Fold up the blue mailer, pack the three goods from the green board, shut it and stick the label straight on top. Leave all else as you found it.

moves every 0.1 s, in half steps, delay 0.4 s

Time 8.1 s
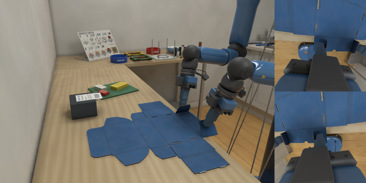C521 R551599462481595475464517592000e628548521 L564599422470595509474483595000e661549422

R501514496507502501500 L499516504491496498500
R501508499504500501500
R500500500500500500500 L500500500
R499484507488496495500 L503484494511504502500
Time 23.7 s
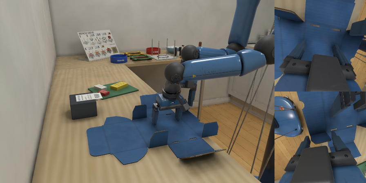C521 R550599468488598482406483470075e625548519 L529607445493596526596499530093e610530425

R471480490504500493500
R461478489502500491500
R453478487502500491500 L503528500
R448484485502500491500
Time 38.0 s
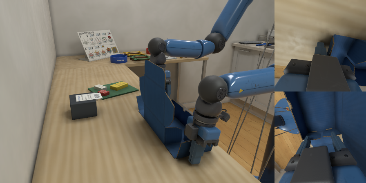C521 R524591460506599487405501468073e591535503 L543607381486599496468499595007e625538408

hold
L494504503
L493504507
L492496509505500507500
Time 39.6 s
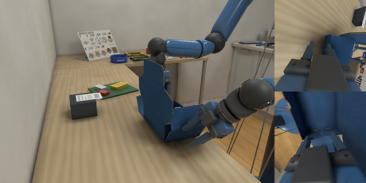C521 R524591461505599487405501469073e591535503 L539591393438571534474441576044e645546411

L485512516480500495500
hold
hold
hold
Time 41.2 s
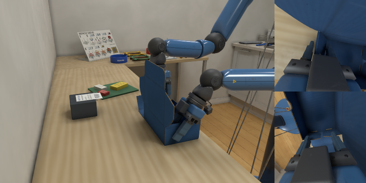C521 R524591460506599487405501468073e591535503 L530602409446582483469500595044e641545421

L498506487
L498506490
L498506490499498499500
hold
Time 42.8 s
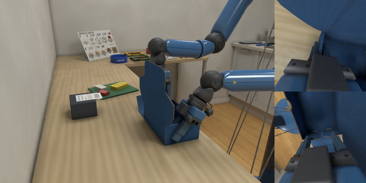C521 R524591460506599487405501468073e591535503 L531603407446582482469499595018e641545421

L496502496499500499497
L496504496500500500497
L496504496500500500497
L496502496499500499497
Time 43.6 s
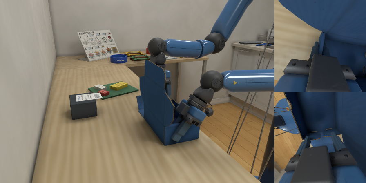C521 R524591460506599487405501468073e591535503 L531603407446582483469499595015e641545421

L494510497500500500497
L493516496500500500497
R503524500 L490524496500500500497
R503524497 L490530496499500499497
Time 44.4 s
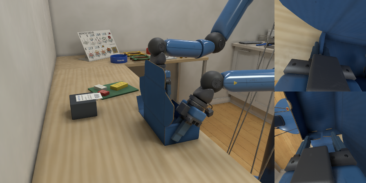C521 R524591460505599487405501468073e591534503 L531603407445582482468499595015e641545421

L494536489480500495500
L494536489480498495500
L494536489484496496506
L492536490489496498506
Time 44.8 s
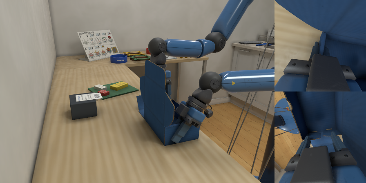C521 R524591459506599488405501468073e590534502 L531604406447582479469504595015e639545421

hold
hold
L492534490491496498506
hold
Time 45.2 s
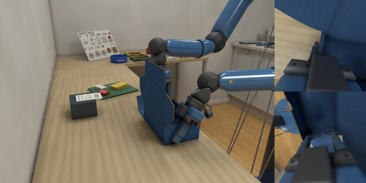C521 R524591459506599487405501468073e590534502 L531604406448582475470511595017e638544421

hold
R500504500500500497460 L492534490493496499510
R500488503500504497460 L492534490493496499505
R489484509500520500460
R482490516499536499500 L491532495
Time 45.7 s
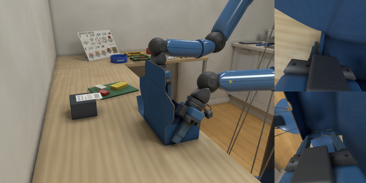C521 R524591459506599487405501468073e590534502 L531604406449582474471511595017e638545422

R480496522496548499500 L491530498502496504500
R477498525497558500500 L490528499509496508500
R476498529497562500500 L490522502515496511500
R476498529494560500460 L489518503515498511500
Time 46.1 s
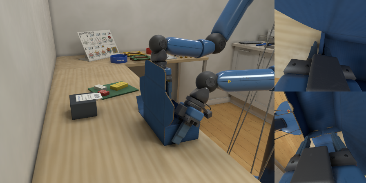C521 R524588461505599486402502478074e592535504 L531605406450582473470513595022e638544422

R477498528494560500460 L490516502509498508500
R479494529496562502465
R480494531497562500500
R480496531497560500500
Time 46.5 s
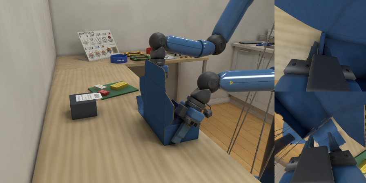C521 R521586468497598483402501522042e594537508 L530604407448583481469503595022e639545421

R480496531496560502500
R479498532496562502500
R472500542499560499500
R464508551498554496500
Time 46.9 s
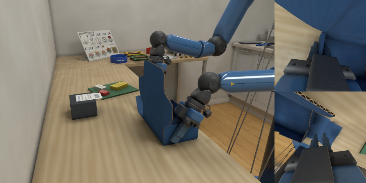C521 R517585475488598482423502564011e597540511 L529604407447583483469500595022e639545421

R456532560504532493500
R453558560509510490500
R469582537511502491500
R490592508508500494500
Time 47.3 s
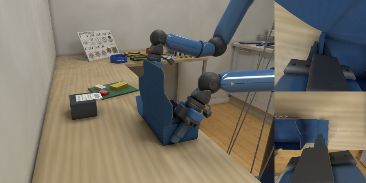C521 R511584485481597488464504593000e597540514 L529604407447583483469500595022e639545421

R504574484
R506546473503498500500
R510524463
R512512457
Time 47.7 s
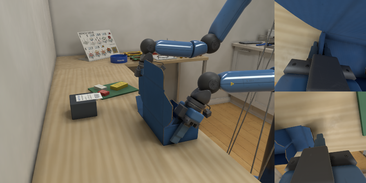C521 R505598494487599494469501595000e591537515 L529604407447583483469500595022e639545421

R509508470
R502504489500500500500
hold
hold
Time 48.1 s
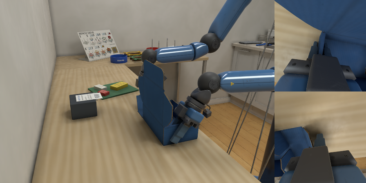C521 R507606487487599496468500595000e589536512 L529604407447583483469500595022e639545421

hold
hold
R494504497
R494506497
hold
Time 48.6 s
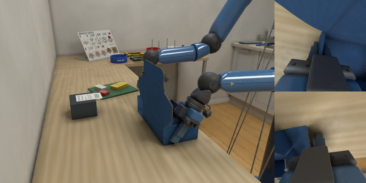C521 R508607485487599496468500595000e590536511 L529604407447583483469500595022e639545421

hold
R497502497
hold
R497502497500500500540
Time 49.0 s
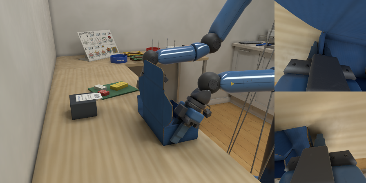C521 R507607485487599496468500595000e590536511 L529604407447583483469500595022e639545421

R497502497500500500540
R496502499500500500540
R497502500500500500540
R499504499501500499531
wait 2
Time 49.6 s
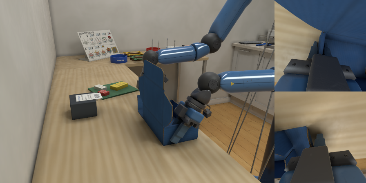C521 R507607485487599496468500595000e590536511 L529604407447583483469500595022e639545421

R497502497
R498502496
R500502492
R499498489493500502500
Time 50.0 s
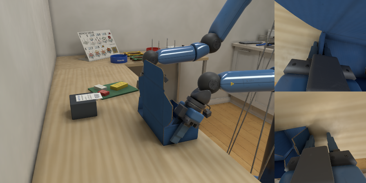C521 R507607485487599496468500595044e590536511 L529604407447583483469500595022e639545421

R500486492479500505500
R501474490464502510500
R504464484451504512500
R506458478444506511500
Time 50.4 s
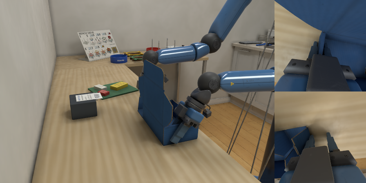C521 R508607485487599495468500595043e590536511 L529604407447583483469500595022e639545421

R510454468441510508500
R514454456441512505500
R516460444444512505500
R518468435452512502500
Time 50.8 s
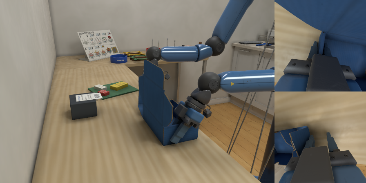C521 R509599482477590462470530590044e600542518 L529604407447583483469500595022e639545421

R522480428468510503500
R522494428492506509500
R514510434522504515500
R506518452535502515500
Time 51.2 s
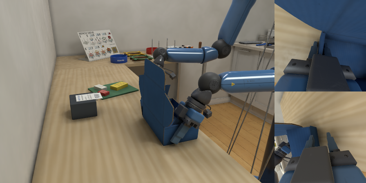C521 R512591472469569435475560576044e607545521 L529604407447583483469499595022e639545420

R500514473522500509500
hold
L499518499
hold
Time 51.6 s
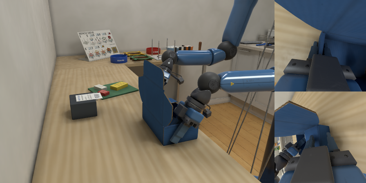C521 R516590457460569440473554580044e615546518 L529604407447583483469500595022e639545421

hold
hold
R493514493514500505500
R490526491529500510500
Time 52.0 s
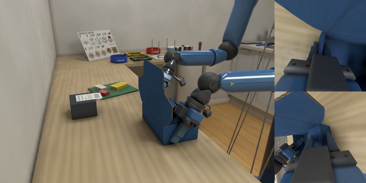C521 R516591456459570441473552581044e615546518 L529604407447583483469500595022e639545421

R488530489536502511500
R487534491543502512500
R490542496552500518500
R493546502553500519500
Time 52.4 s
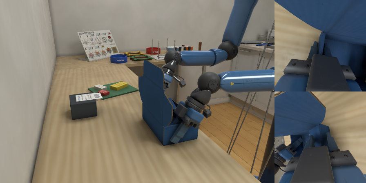C521 R516592455457573446471545584044e615546517 L529604407447583483469500595022e639545421

R496532502535500513500
R497512500513500504500
hold
hold
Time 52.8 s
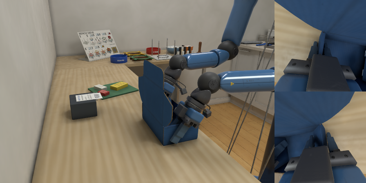C521 R514600454448581473468511594044e612545512 L529604407447583483469500595022e639545421

R493504507500500500474
R492506512
R491508513
R491508510
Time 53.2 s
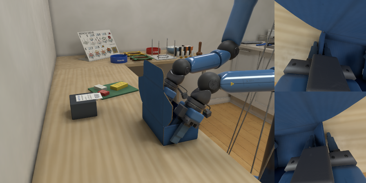C521 R514602454446582482468500595044e611544509 L529604407447583483469500595022e639545421

R490508508
hold
hold
hold
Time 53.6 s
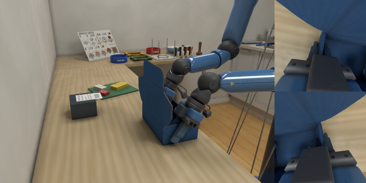C521 R514602456446582482469500595022e611544510 L529604407447583482468500595022e639545421

hold
R492506503501500501497
hold
hold
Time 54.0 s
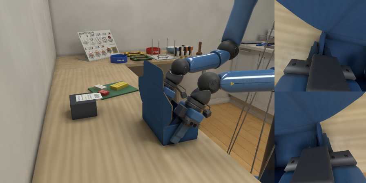C521 R514603456446582482468500595020e611544510 L529604407447583482468500595022e639545421

R493506502499500501500
hold
hold
R493506502501500501497
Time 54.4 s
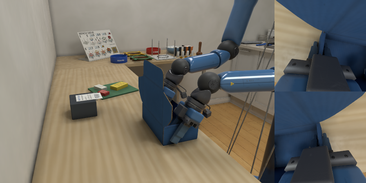C521 R514603456446582482468500595019e611544510 L529604407447583482468500595022e639545421

hold
hold
hold
R494504500499500501497
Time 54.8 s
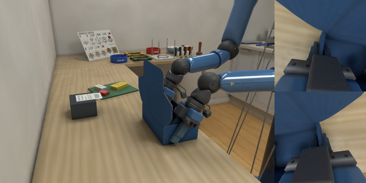C521 R514603456446582482468500595018e611544510 L529604407447583482468500595022e639545421

R494504500499500501497
R494504500500500500497
R494504500501498501497
R494504500501498501497
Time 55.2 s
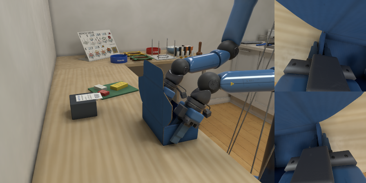C521 R514603457446582482469500595017e611544510 L529604407447583482468500595022e639545421

R494504500499500501497
R494504500499500501497
R494504500500498500497
R494504500501498501497
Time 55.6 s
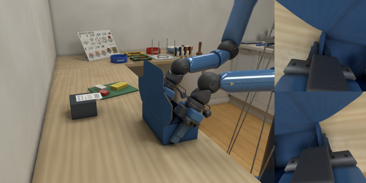C521 R514603457446582482468500595016e611544510 L529604407447583482468500595022e639545421

R494504500501500501497
R494504497499500501497
R494504497499498501497
R496504499500498500497
